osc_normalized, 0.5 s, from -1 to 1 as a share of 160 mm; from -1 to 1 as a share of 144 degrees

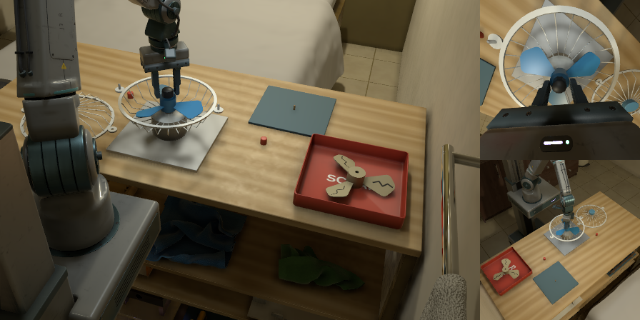R 499 -24 141, 1 0 -100, -59 81 -1, 40. Base. Camera -529 -447 816, 76 17 -63, 24 -97 4

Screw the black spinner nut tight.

[-0.001, 0.001, 0.001, -0.001, 0.001, 0.294, 0.28, 0.000, 0.000, 0.000]
